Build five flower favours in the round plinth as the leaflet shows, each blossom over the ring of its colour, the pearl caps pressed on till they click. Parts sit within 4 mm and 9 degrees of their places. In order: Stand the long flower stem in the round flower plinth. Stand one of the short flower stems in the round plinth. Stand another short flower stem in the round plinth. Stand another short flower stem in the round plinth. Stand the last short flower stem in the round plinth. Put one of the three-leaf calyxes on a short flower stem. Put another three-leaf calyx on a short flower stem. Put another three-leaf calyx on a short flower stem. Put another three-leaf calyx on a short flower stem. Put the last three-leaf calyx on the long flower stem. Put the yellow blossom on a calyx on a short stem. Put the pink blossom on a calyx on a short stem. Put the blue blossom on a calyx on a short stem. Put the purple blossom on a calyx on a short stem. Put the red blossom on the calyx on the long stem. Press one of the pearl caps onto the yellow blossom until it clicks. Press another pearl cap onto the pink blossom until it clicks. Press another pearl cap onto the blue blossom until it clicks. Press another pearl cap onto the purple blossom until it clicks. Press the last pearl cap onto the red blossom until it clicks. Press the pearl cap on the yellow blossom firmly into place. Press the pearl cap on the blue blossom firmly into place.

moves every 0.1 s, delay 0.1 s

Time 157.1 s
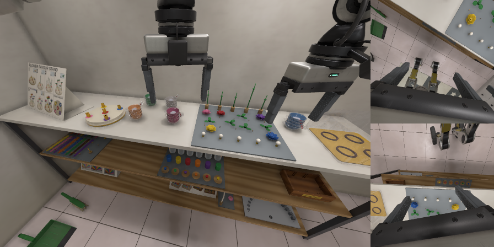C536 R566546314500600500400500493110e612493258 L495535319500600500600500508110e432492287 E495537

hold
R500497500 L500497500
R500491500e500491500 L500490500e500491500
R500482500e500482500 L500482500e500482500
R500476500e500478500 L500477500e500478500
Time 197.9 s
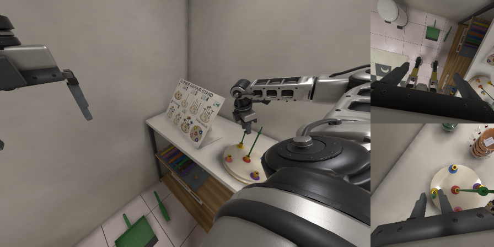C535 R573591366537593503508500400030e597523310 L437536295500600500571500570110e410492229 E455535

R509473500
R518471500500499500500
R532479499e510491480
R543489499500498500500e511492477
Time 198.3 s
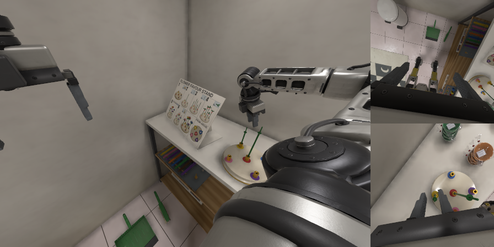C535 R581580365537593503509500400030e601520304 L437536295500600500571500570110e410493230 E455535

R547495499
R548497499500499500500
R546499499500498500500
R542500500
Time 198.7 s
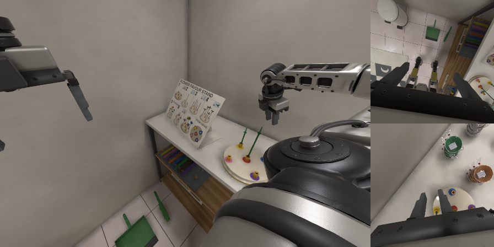C535 R602579365537593504512500401030e604516295 L437536295500600500571500570110e410493230 E455535

R532500500500499499500
R521499500
R510500500
R503500500
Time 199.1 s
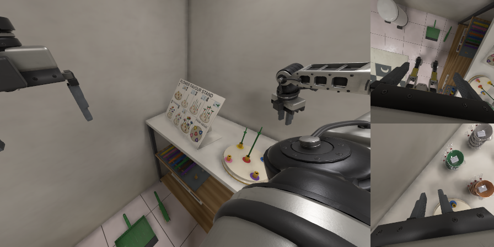C535 R612579365537593504513499401030e604515292 L437536295500600500571500570110e410493230 E455535

hold
hold
B498500500
B493500500
B486500500
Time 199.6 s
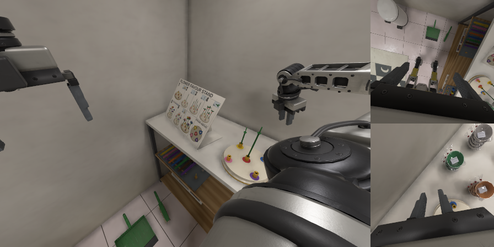C535 R612578365538593504513499401030e605515292 L437536295500600500571500570110e410493229 E455535

B479500500
B472500500
B465500500
B458500500
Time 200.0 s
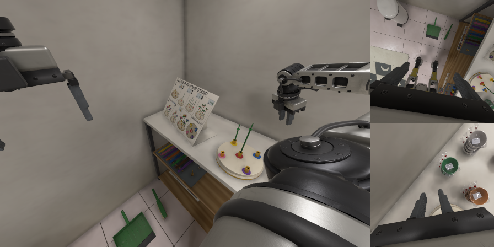C535 R612578365538593504513499401030e605515292 L437536295500600500571500570110e410493229 E455535

B453500499
B448500499
B444500500
B440500500
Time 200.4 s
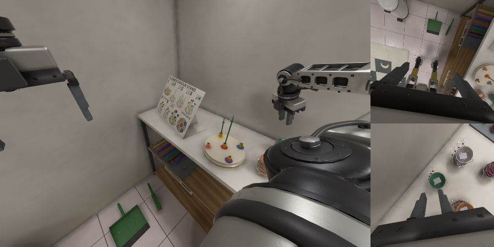C535 R612579365538593504513499401030e605515292 L437536295500600500571500570110e410493229 E455535

B436500500
B433500499
B431500499
B430500500
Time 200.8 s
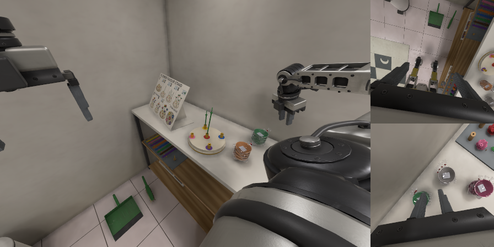C535 R612579365537593504513499401030e604515292 L437536295500600500571500570110e410493230 E455535

B429500500
B430500500
B431500499
R500500500 B432500499
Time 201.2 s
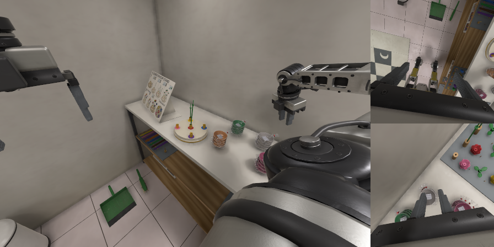C535 R612578365537593504513500401030e604515292 L437536295500600500571500570110e410493230 E455535

B434500500
B438500500
B442500500
B446500500
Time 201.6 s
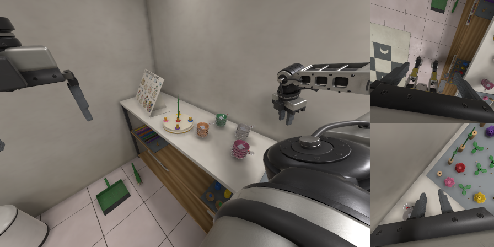C535 R612578365537593504513500401030e604515292 L437536295500600500571500570110e409493230 E455535

B451500500
B457500499
B463500499
B469500500
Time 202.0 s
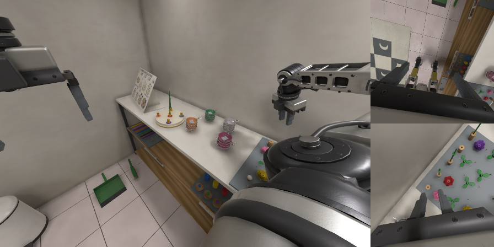C535 R612578365537593504513500401030e604515292 L437536295500600500571500570110e409493230 E455535

B476500500
B483500500
B490500500
hold
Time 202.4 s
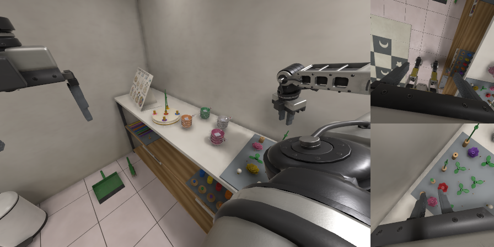C535 R612578365537593505513500401030e604515292 L437536295500600500571500570110e409493230 E455535

hold
R506501501
R515502501500499500500
R523504501500498500500
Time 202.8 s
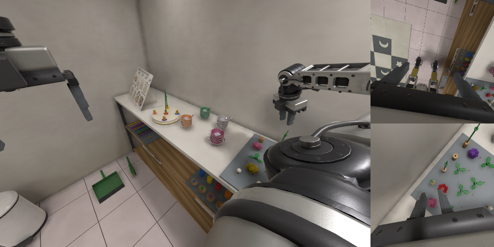C535 R615579365537593505513499401030e605515292 L437536295500600500571500570110e410493229 E455535

R526507502500498500500
R520509502
R511511501500499500500
R504511500
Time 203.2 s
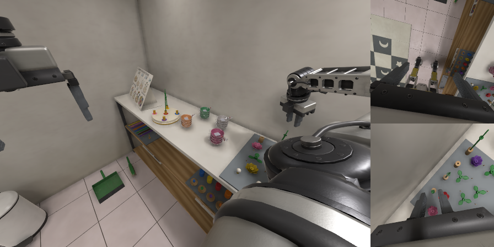C535 R624583365537593505516499401030e605517292 L437536295500600500571500570110e409493230 E455535

R501509500
R500507500
R500505500
R500503500
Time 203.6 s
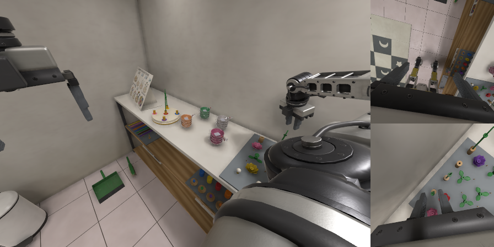C535 R624586365537593505516499401030e605517293 L437536295500600500571500570110e410493230 E455535

hold
hold
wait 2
R500507501
R500514502501501500500
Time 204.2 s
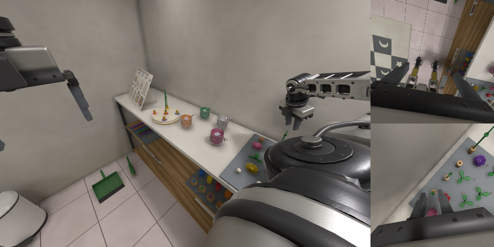C535 R624588366537593505516499401030e605517293 L437536295500600500571500570110e410493230 E455535

R500518503
R501519502500501500500
R500517501e500508504
R500514500
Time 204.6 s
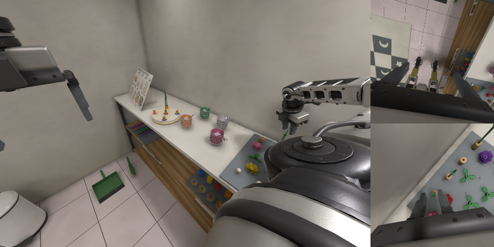C535 R624596366537593505514500401030e604520296 L437536295500600500571500570110e410493230 E455535

R500509500
R500504499
R500501500
hold
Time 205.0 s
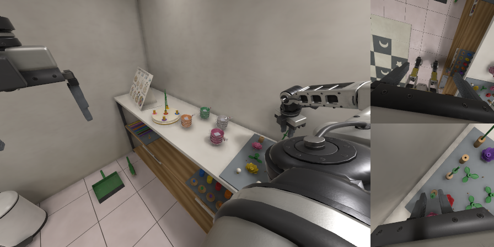C535 R624598366537593505514500401030e604521296 L437536295500600500571500570110e410493230 E455535

hold
R500500500500500500470
hold
hold
hold
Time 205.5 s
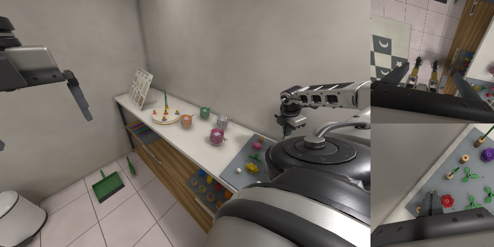C535 R624598366537593505514500401002e604521296 L437536295500600500571500570110e410493230 E455535

R500498500
R500489500
R499477500
R493466501500498500500
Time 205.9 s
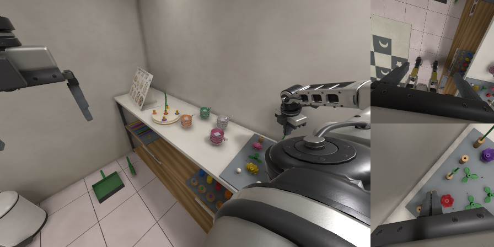C535 R624595366537593505514500401002e605519295 L437536295500600500571500570110e410493229 E455535

R485460504500496500500
R469468509500493500500
R456479512500489500500e498500506
R449487515500487500500e497504510
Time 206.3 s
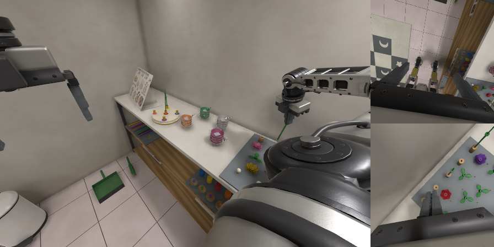C535 R614580369537593509523500403002e604517295 L437536295500600500571500570110e410493230 E455535

R448489515500487501500e495505515
R447491515500487500500
R447492515500487500500
R448492515500486500500
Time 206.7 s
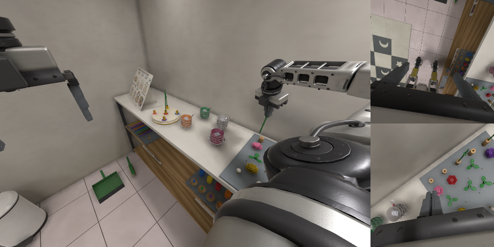C535 R591575376534592516542500409002e601519303 L437536295500600500571500570110e410493230 E455535

R448491515500486501500
R447492514500487501500
R447492514500487500500
R447492515500487500500
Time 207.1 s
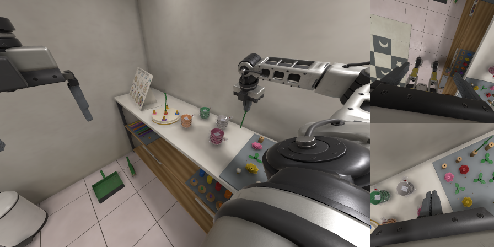C535 R568571382530593523560500420002e594526315 L437536295500600500571500570110e410493230 E455535

R447492515500487500500
R447492514500486500500
R448491514500486500500
R449491514500487500500
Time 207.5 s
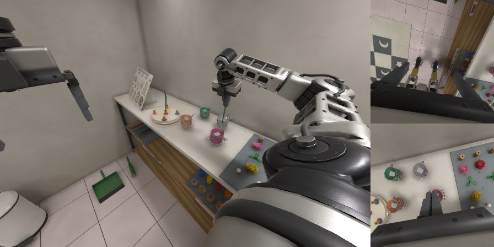C535 R544567389525593528575500434002e580538329 L437536295500600500571500570110e410493230 E455535

R452492513501488500500e460513524
R462494510501491500500e470504516
R475495507501494500500e479502510
R488498503500497500500
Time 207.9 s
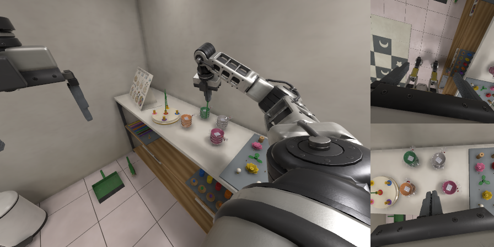C535 R526564394520593532585500447002e567541337 L437536295500600500571500570110e410493230 E455535

R496500501
hold
hold
hold
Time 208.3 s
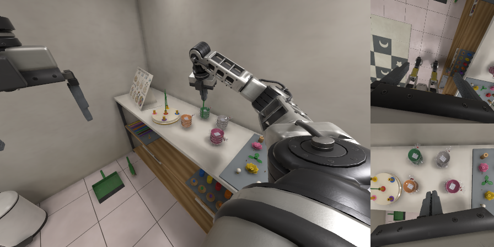C535 R524564395520593532585500448002e566542337 L437536295500600500571500570110e410493230 E455535

B506500500
B518500500
B532500500
B543500500
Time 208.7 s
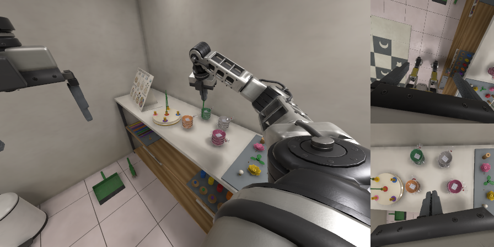C534 R524564395519593532585500448002e565542337 L437536295500600500571500570110e409493230 E455535

B552500499
B558500499
B561500499
B562500500
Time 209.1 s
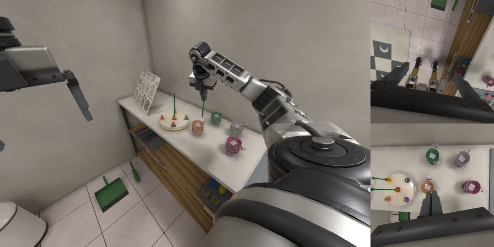C535 R524564395520593532585500448002e566542337 L437536295500600500571500570110e410493229 E455535

B559500500
B554500500
B546500499
B536500499
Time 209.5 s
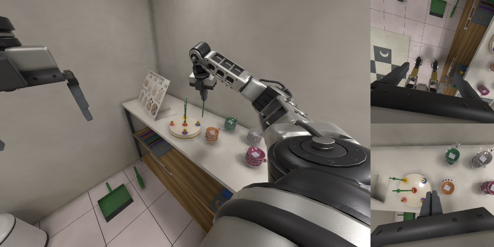C535 R524564394520593532585499448002e566542337 L437536295500600500571500570110e410493229 E455535

B524500500
B511500500
hold
hold
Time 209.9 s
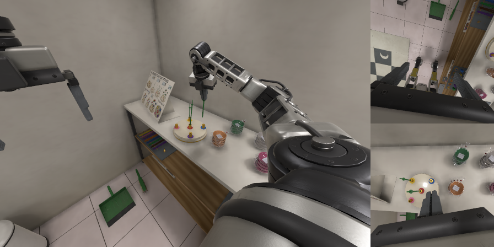C535 R524564394520593532585499448002e566542337 L437536295500600500571500570110e410493230 E455535

hold
hold
hold
hold
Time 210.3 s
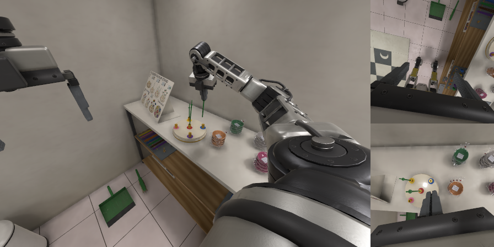C535 R524564395520593532585500448002e566542337 L437536295500600500571500570110e410493230 E455535

R491502502500497500500
R479504505500494500500
R467507508500490500500
R460509510500488500500
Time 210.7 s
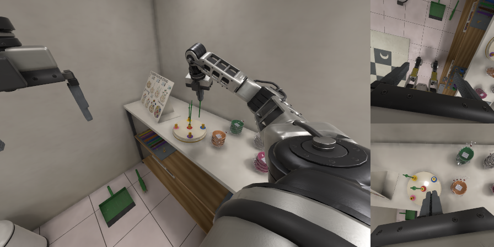C535 R515566397517593533590500456002e560543339 L437536295500600500571500570110e410493230 E455535

R457511510501487500500
R457512510501487500500
R460515510501488500500
R465517509500489501500
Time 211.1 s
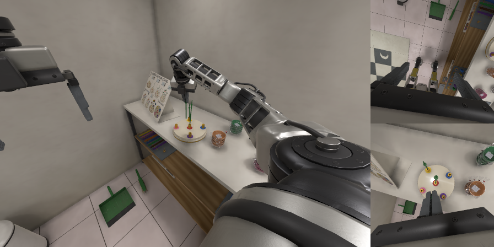C535 R497571401511593536596499474002e546545342 L437536295500600500571500570110e410493230 E455535

R476518506500492501500
R486518503500495500500
R494515501
R499511500
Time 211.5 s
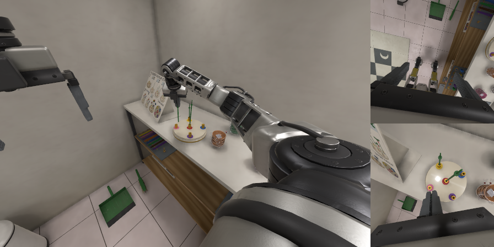C535 R489579403507593536598499482002e541548342 L437536295500600500571500570110e410493230 E455535

R501507500
R501504500
R500503500
hold
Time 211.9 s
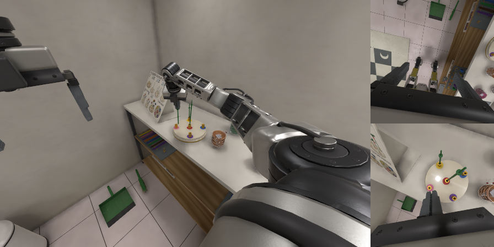C535 R490581403507593537598500482002e542549342 L437536295500600500571500570110e410493230 E455535

hold
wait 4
R496501507
R491502514
R490505514
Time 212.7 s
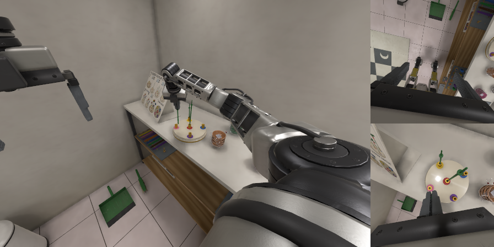C535 R488582405507593536598500482002e538548342 L437536295500600500571500570110e409493230 E455535

R493508511
R497507506501500501500
R499505503
R500504501
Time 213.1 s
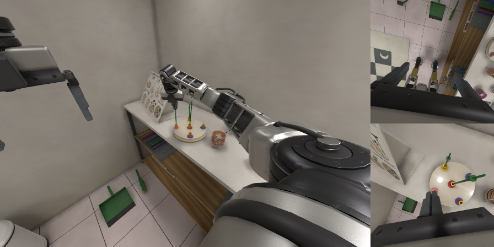C535 R486584409507593537598500482002e535549342 L437536295500600500571500570110e410493230 E455535

R500505500
R500505499
R500505500
R501508500
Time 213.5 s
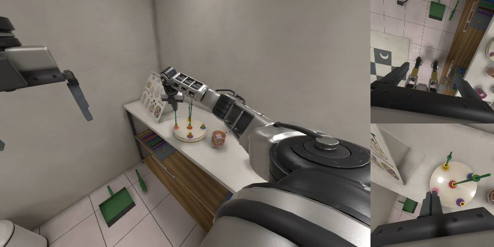C535 R486586409506593537598500482002e535549342 L437536295500600500571500570110e410493230 E455535

R500511500
R500512500
R500512500
R500508500
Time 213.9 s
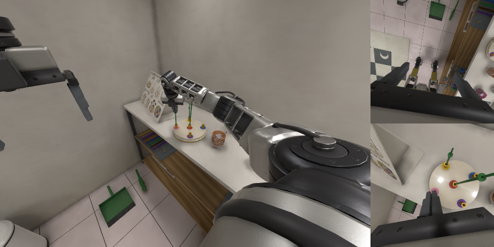C535 R486591409507593537598500482002e536551342 L437536295500600500571500570110e410493230 E455535

hold
hold
R500500500500500500528
hold
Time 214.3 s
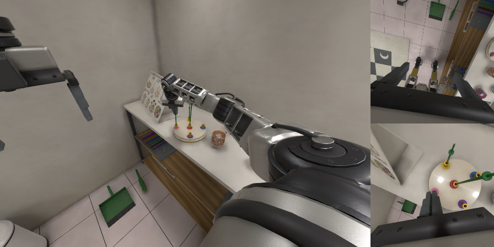C535 R486593409507593537598500482002e536552341 L437536295500600500571500570110e410493230 E455535

hold
hold
R500498500
R500490500
